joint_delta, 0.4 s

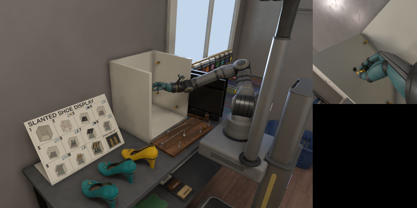R joints 70 64 75 118 75 30 -63, 505 144 297, -6 100 -1, 100 6 4, 4, tips 13 30 104, 20 45 105, 5 48 105. Torso joints 574. Base. Camera -232 986 773, 58 -68 -45, -76 -65 2

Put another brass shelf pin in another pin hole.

R456557535483607405405496t500508498i499497499m500495498 B500500500
